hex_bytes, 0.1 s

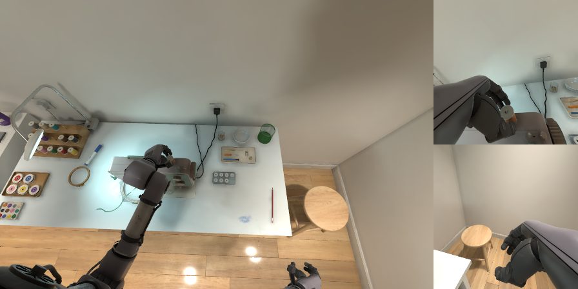R 324 848 -97, 5 91 41, 99 1 -15, 33, tips 15 22 124, 23 71 126, 5 70 125, -11 40 66, -27 38 59. L -198 717 297, 31 94 12, 34 0 -94, 32, tips 15 -23 124, 23 -70 125, 5 -71 125, -11 -40 62, -27 -38 56. Base. Head 22 63. Camera 1737, 0 89 45, 100 0 0

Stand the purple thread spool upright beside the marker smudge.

800800800800800800A6B800800800800800800800800800800800800800800800800800800800800800AAA8008008008008008008008008008008008008057F9812800800800800800
